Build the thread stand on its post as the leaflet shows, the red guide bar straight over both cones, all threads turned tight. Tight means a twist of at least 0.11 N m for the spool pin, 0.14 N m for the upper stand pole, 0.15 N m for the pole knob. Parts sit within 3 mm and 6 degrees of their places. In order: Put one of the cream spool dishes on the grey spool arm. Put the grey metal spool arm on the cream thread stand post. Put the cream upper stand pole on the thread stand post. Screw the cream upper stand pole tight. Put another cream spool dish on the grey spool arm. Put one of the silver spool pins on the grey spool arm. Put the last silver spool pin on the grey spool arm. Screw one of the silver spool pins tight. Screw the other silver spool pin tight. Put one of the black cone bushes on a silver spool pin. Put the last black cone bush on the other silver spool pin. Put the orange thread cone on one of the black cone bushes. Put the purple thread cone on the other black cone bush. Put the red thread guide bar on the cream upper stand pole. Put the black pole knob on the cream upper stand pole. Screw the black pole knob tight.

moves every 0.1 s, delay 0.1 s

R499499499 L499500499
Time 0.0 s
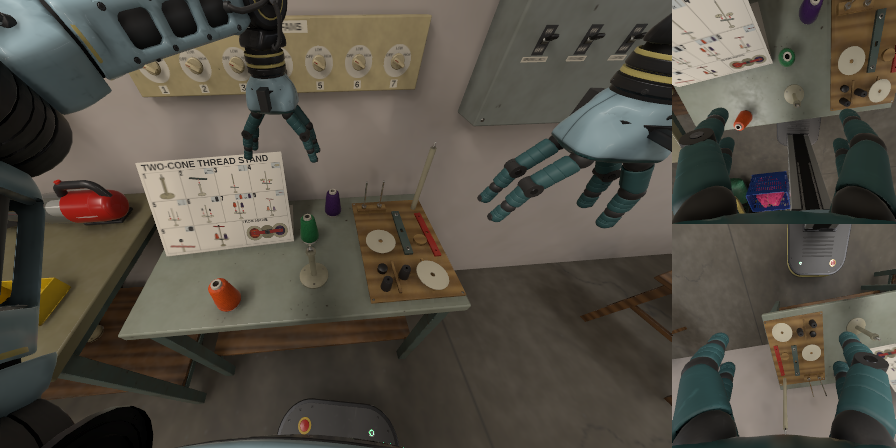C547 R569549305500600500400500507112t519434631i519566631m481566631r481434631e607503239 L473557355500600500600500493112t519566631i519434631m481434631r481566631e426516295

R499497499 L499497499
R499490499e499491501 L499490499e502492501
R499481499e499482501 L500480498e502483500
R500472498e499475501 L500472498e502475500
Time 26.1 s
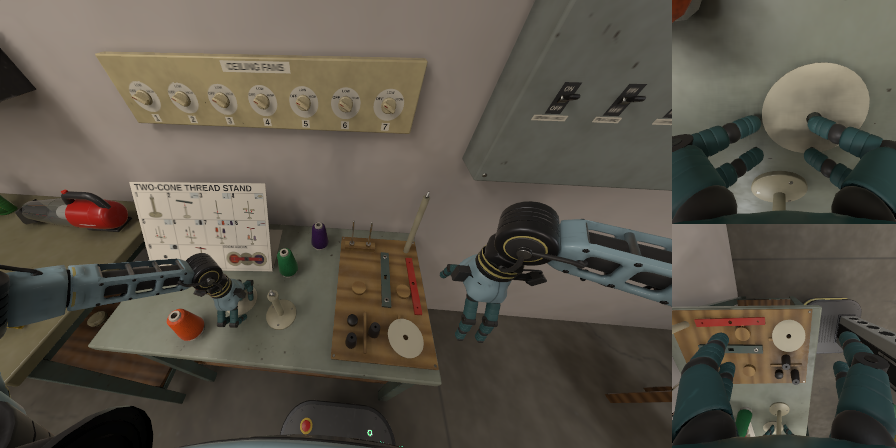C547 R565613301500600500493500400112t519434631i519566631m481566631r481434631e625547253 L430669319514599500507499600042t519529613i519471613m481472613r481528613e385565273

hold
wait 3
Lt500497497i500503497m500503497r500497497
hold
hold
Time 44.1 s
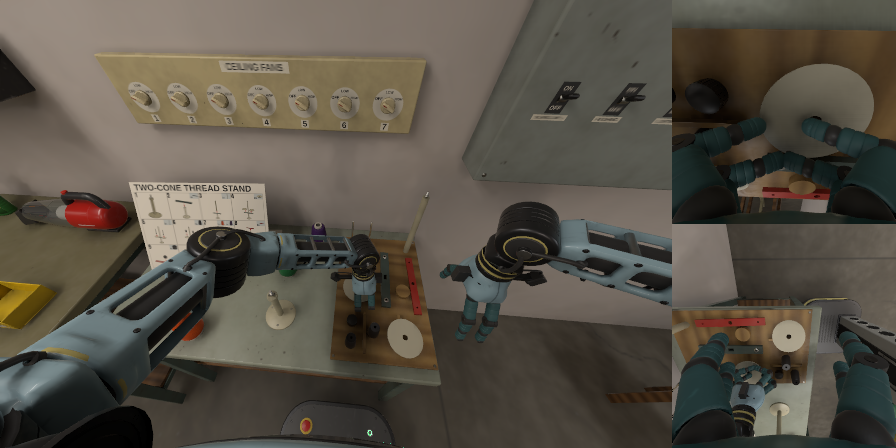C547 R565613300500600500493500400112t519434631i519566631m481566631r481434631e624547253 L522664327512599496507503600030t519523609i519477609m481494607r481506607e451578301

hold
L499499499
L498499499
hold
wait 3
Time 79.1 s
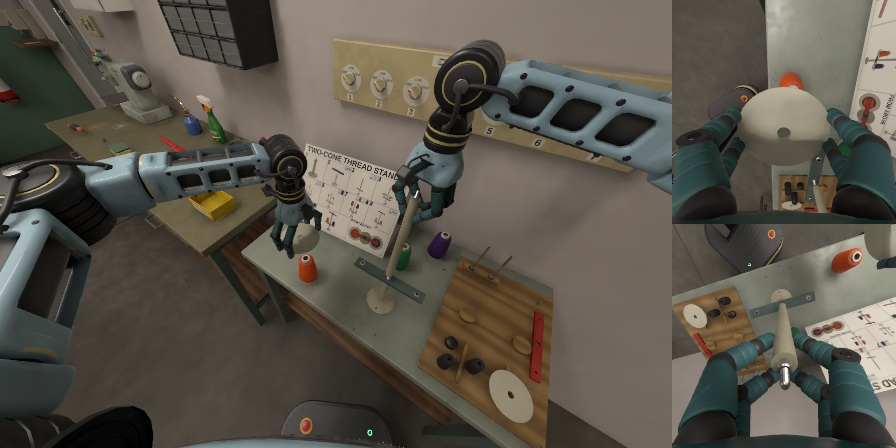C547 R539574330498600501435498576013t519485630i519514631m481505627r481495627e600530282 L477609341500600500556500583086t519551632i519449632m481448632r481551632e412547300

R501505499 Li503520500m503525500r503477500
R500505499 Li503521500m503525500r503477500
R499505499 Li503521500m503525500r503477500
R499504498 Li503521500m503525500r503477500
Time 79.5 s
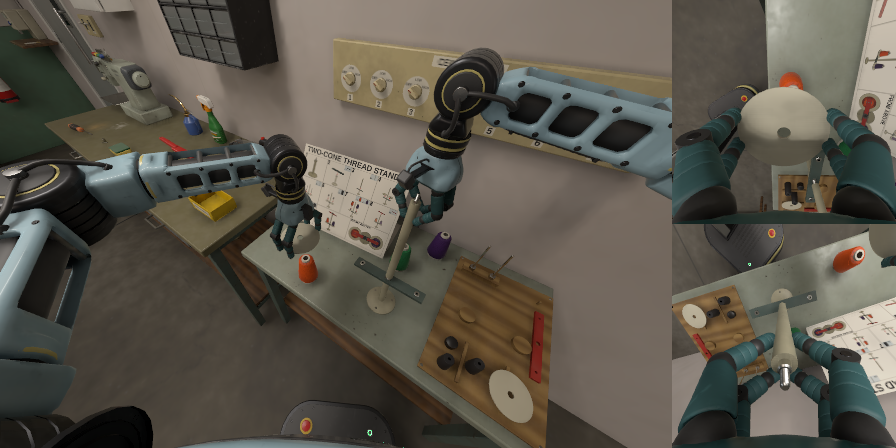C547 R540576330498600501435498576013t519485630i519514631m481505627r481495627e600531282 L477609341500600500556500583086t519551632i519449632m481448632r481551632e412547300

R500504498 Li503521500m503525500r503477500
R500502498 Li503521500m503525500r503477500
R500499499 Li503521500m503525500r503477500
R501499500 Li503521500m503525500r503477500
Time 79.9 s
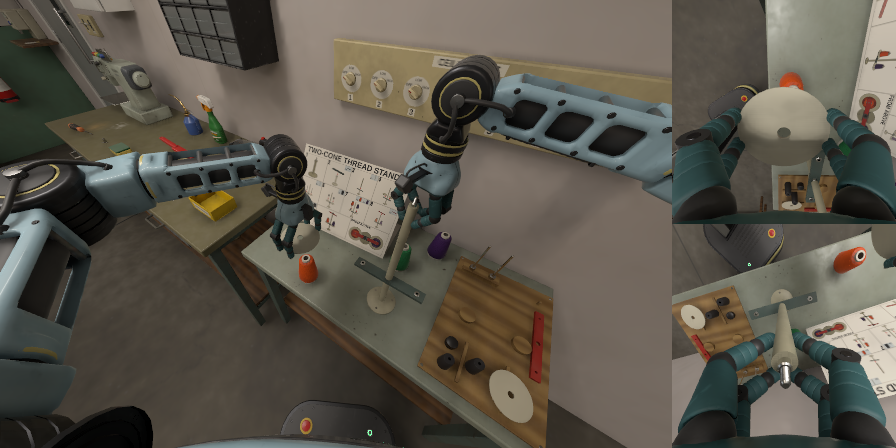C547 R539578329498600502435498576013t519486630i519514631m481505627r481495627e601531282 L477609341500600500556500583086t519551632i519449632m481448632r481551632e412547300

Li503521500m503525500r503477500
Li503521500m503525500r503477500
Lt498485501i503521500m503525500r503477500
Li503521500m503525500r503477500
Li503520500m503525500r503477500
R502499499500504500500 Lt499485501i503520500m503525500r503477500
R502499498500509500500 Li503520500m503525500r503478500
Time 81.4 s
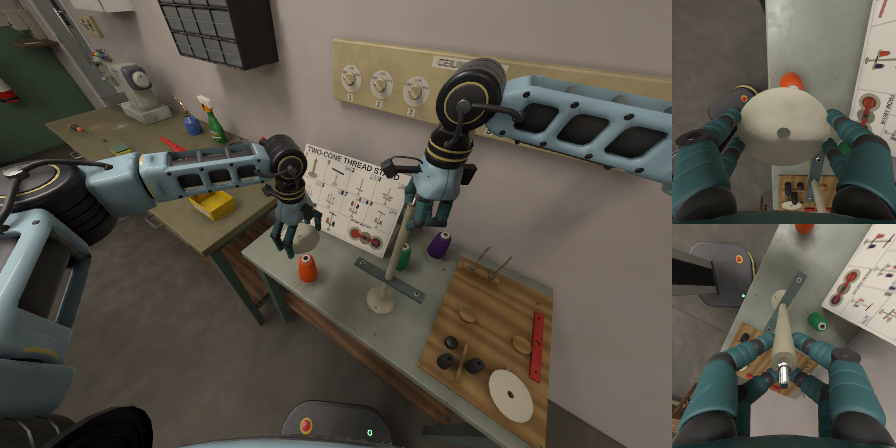C547 R540578326500600502514498599013t519485630i519514631m481505627r481495627e602529280 L477609341500600500556500583086t518551632i519449632m481447632r481551632e412547300

R494500490500569500500e495489498 Li502521500m502526500r502478500
R492500491500569500500e493488499 Li502521500m502526500r502478500
R491500493500569500500e491488501 Li502521500m502526500r502478500
R490500495499569500500e489488502 Li502521500m502526500r502478500
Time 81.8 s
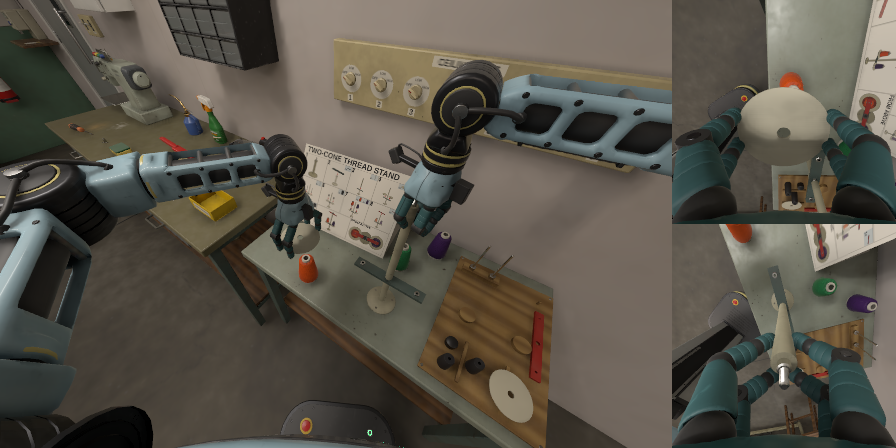C547 R538578322501600502582498558013t518485630i519514631m481505627r481495627e601524278 L477609341500600500556500583086t518551632i519449632m481448632r481551632e412547300

R489500497499569500500e487488503 Li502521500m502526500r502478500
R489500499499569500500e486488503 Li502521500m502526500r502478500
R489500502500569499500e485488503 Li502521500m502526500r502478500
R490500504500569499500e485488503 Li502521500m502526500r502478500
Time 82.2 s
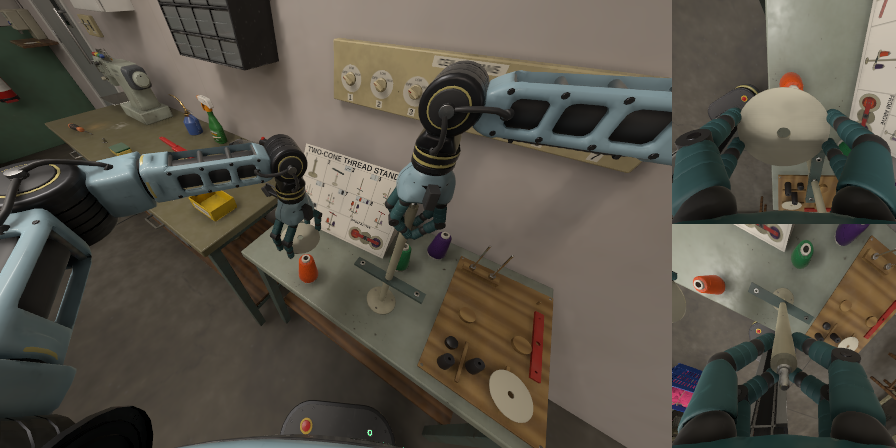C547 R535578321502600500598498480013t518485630i519514631m481505627r481495627e597520279 L477609341500600500556500583086t518551632i519449632m481448632r481551632e412547300

R491500505500569499500e485488503 Li502521500m502526500r502478500
R493500507500569500500e486489502 Li502521500m502526500r502478500
R495500508500569500500e486489501 Li502521500m502526500r502478500
R497500509500569500500e487490500 Li502521500m502526500r502478500
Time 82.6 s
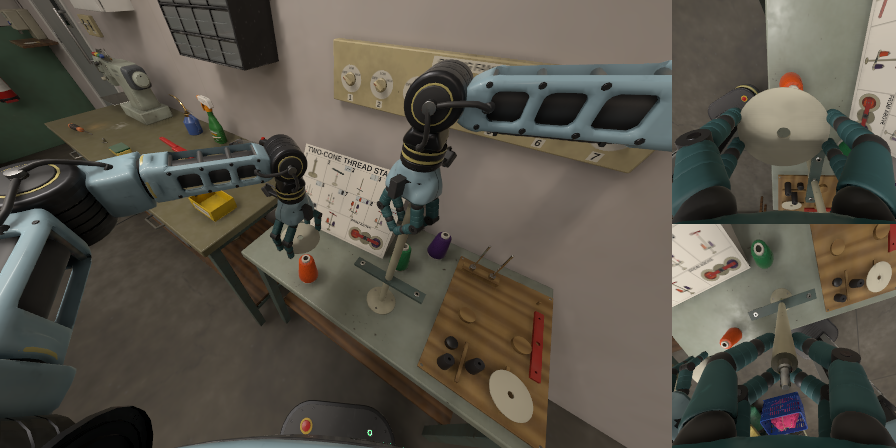C547 R531578323502600498552498415013t519485630i519514631m481505627r481495627e592516279 L477609341500600500556500583086t518551632i519449632m481448632r481551632e412547300

R499500510500569500500e487490500 Lt500485501i502521500m502526500r502478500
R501500510500569500500e489490499 Li502521500m502526500r502478500
R503500509500569500500e490490497 Li502521500m502526500r502478500
R505500508500569500500e491489496 Li502521500m502525500r502478500
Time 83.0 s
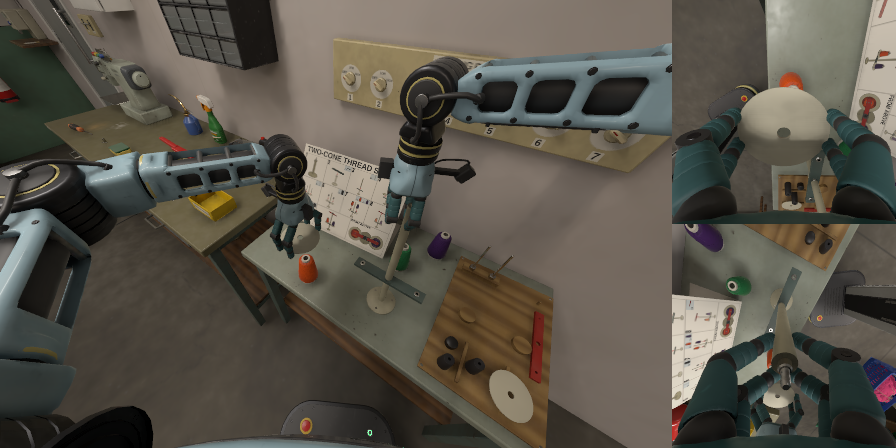C547 R531578327500600498473498404013t519485630i519514631m481505627r481495627e588512278 L477609341500600500556500583086t518551632i519449632m481448632r481551632e412547300

R507500507500569500500 Li502521500m502525500r502478500
R509500505500569500500e498495497 Li502521500m502525500r502478500
R510500503500569500500e500496496 Li502521500m502525500r502478500
R510500501500569500500 Li502521500m502525500r502478500
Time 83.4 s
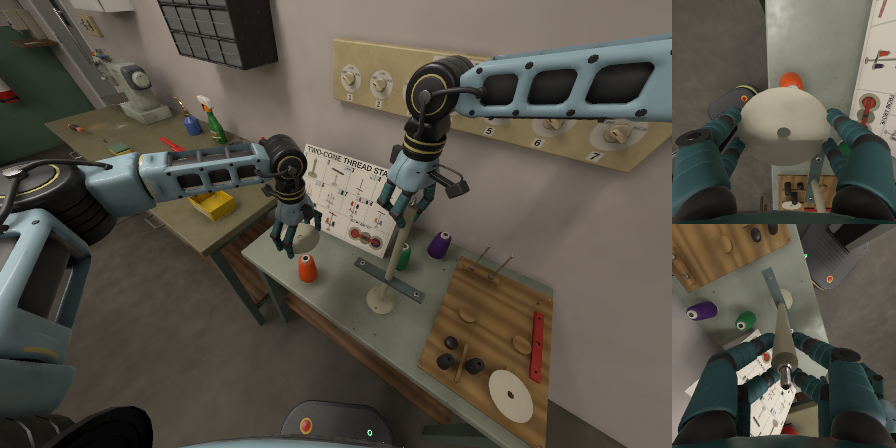C547 R533578330498600499412498453013t519485630i519514631m481505627r481495627e586508277 L477609341500600500556500583086t519551632i519449632m481448632r481551632e412547300

R510500499500569500500 Li502521500m502525500r502478500
R510500497500568500500 Li502521500m502525500r502478500
R507500497500553500500 Li502521500m502525500r502478500
R504500497500531500500 Li502521500m502525500r502478500
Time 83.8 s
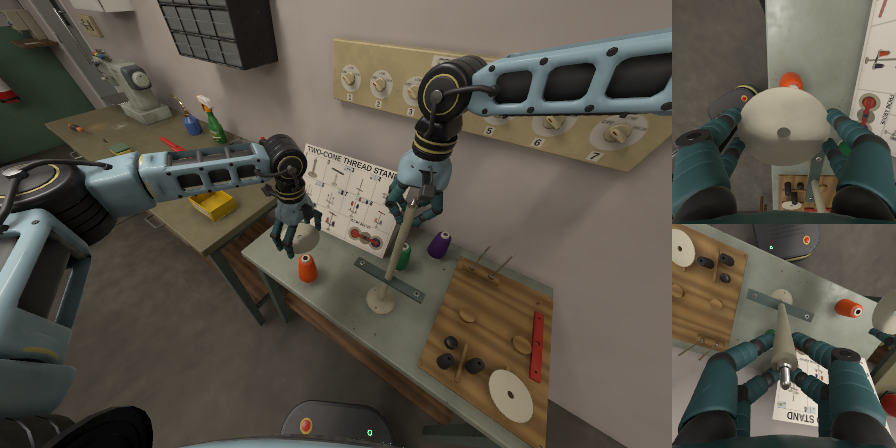C547 R537578331498600500405498532013t518485630i519514631m481505627r481495627e586505273 L477609341500600500556500583086t519551632i519449632m481448632r481551632e412547300

Li502521500m502525500r502478500
Li502521500m502525500r502478500
Li502521500m502525500r502478500
Li502521500m502525500r502478500
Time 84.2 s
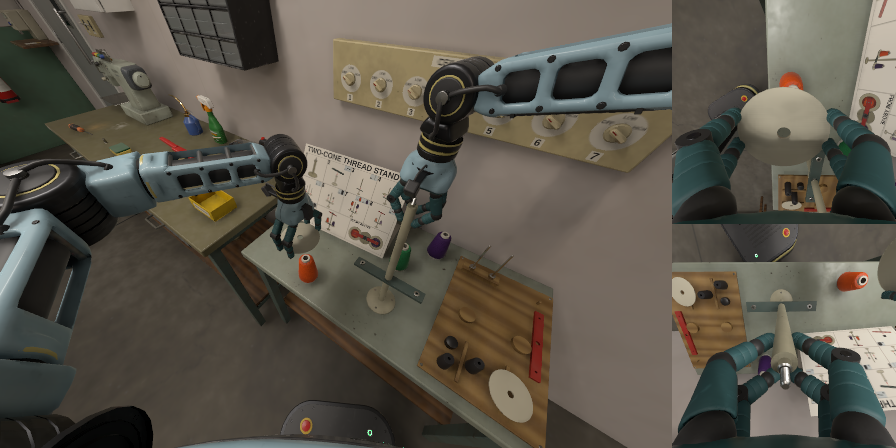C547 R538578330498600501418498557013t518485630i519514631m481505627r481495627e585503272 L477609341500600500556500583086t519551632i519449632m481448632r481551632e412547300

R500499499500500500500 Li502521500m502525500r502478500
Li502521500m502525500r502478500
Li502521500m502525500r502478500
Li502521500m502525500r502478500
Li502521500m502525500r502478500
Rt500517493i500471483 Li502521500m502525500r502478500
Rm500483490r500517490 Li502521500m502525500r502478500
Rm500484490r500516490 Li502521500m502525500r502478500
Rt500515495i500474487m500486492r500513492 Li502521500m502525500r502478500
R499500499500498500500t500506498i500489496m500496497r500504497 Li502521500m502525500r502478500
R499500500500496500500t500499500i500501500m500503500r500497500 Li502521500m502525500r502478500
R497501501500487500500t500497500i500503500m500506500r500495500 Li502521500m502525500r502478500
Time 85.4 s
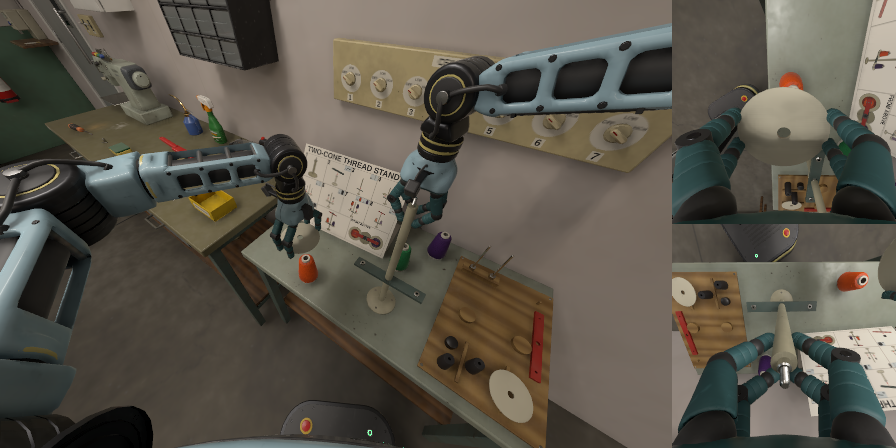C547 R538578330498600501417498556013t518485631i519514631m481506627r481494627e586503272 L477609341500600500556500583086t519551632i519449632m481448632r481551632e412547300

R496501501501476500500t500496500i500505500m500507501r500493501 Li502521500m502525500r502478500
R494500501501460499500t500495500i500506500m500511502r500489502 Li502521500m502525500r502478500
R491499501502445499500t500494500m500511503r500489503 Li502521500m502525500r502478500
R490499499502436499500t500498500m500509503r500491503 Li502521500m502525500r502478500
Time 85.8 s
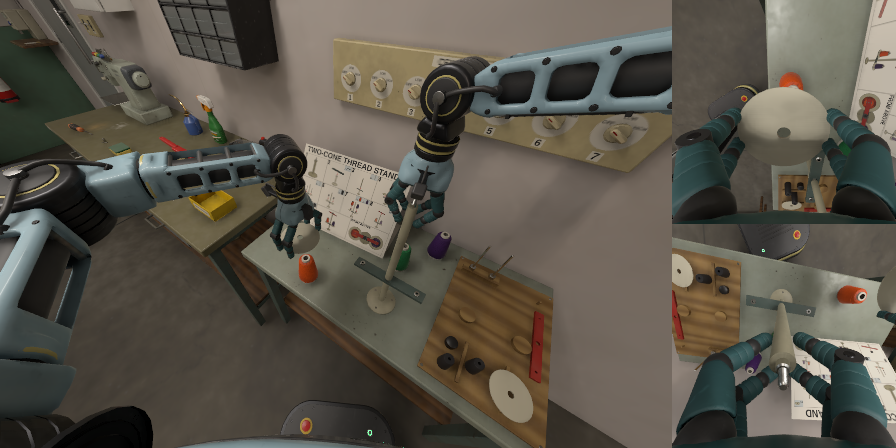C547 R537578331498600501406498534022t518480631i519518631m481512628r481488628e586505273 L477609341500600500556500583086t519551632i519449632m481448632r481551632e412547300

R490499498502432500500m500506502r500494502 Li502521500m502525500r502478500
R490499495501431500500 Li502521500m502525500r502478500
R491499493501430500500e505513508 Li502521500m502525500r502478500
R492499492502430500500e505511507 Li502521500m502525500r502478500
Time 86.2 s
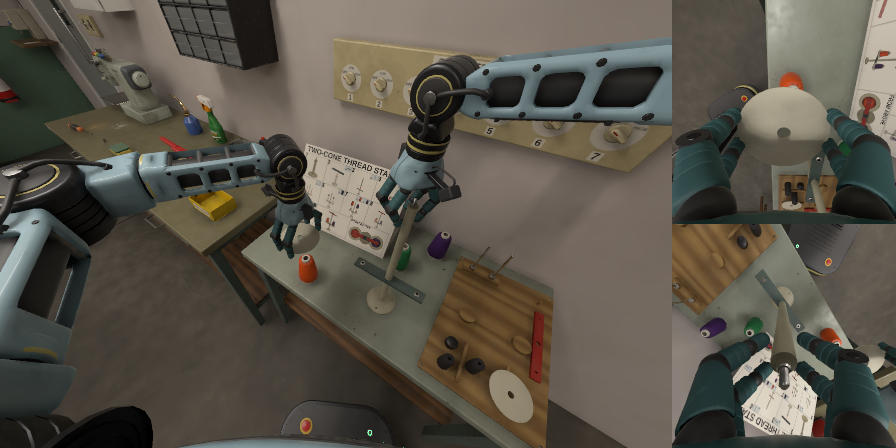C547 R533578330499600501409499458027t518478631i519521631m481521631r481479631e588510277 L477609341500600500556500583086t519551632i519449632m481448632r481551632e412547300

R494499490502430500500e506511505 Li502521500m502525500r502478500
R496499489502430500500 Li502521500m502525500r502478500
R498500488501430500500 Li502521500m502525500r502478500
R500499487501430499500 Li502521500m502525500r502478500
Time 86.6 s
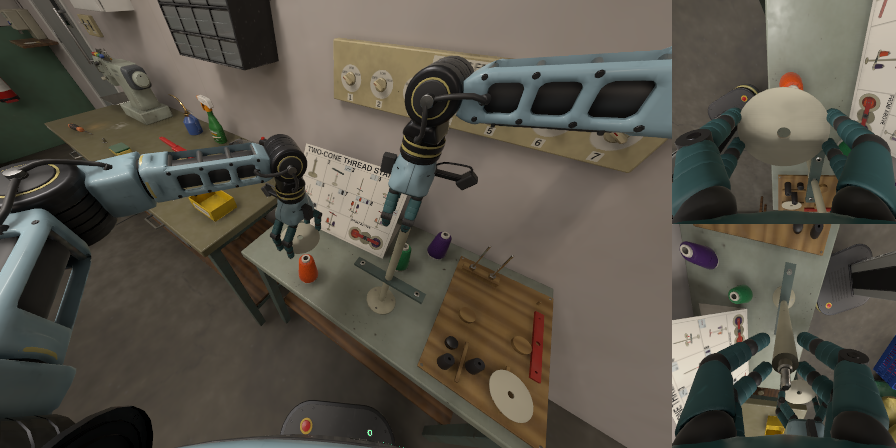C547 R531578328498600501460500408027t518478631i519521631m481522631r481478631e591514278 L477609341500600500556500583086t519551632i519449632m481448632r481551632e412547300

R502500488501430499500 Li502521500m502525500r502478500
R505499489501430500500e511512501 Li502521500m502525500r502478500
R507500489501430500500e511511500 Li502521500m502525500r502478500
R509499491501430500500e512511499 Li502521500m502525500r502478500
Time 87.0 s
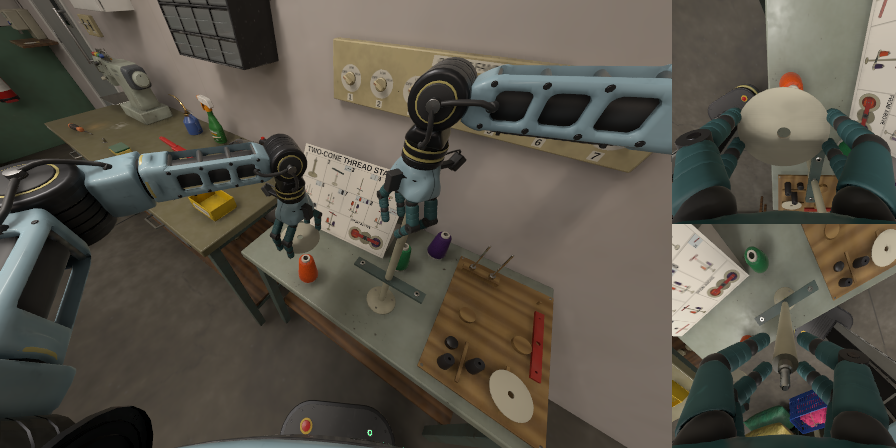C547 R531577324499600501550501414027t518478631i519521631m481522631r481478631e595518279 L477608341500600500556500583086t519551632i519449632m481448632r481551632e412547300

R510499492501431500500e511513500 Li502521500m502525500r502478500
R511499495501431500500e510514500 Li502521500m502525500r502478500
R511500497501430500500e509514501 Li502521500m502525500r502478500
R511500500501430500500e507512501 Li502521500m502525500r502478500
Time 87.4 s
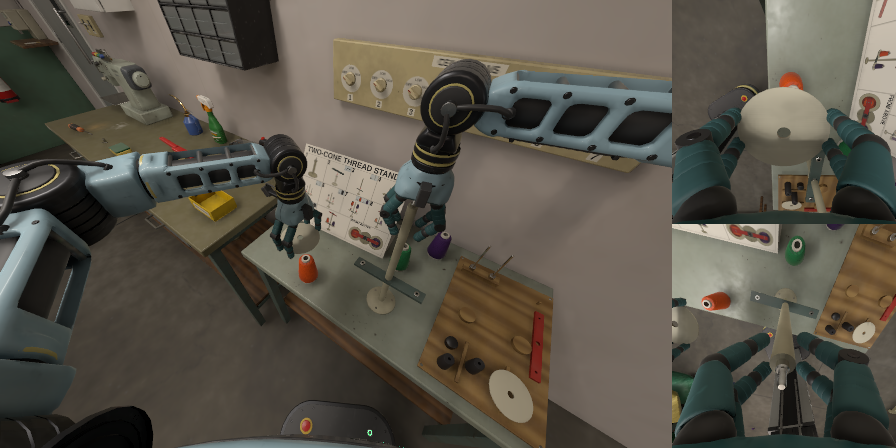C547 R534577322499600500598501478027t518478631i519521631m481522631r481478631e599522279 L477609341500600500556500583086t519551632i519449632m481448632r481551632e412547300

R511499502500430500500 Li502521500m502525500r502478500
R510499504501430500500 Li502521500m502525500r502478500
R509499506501430500500 Li502521500m502525500r502478500
R507500508501430500500e500510505 Li502521500m502525500r502478500
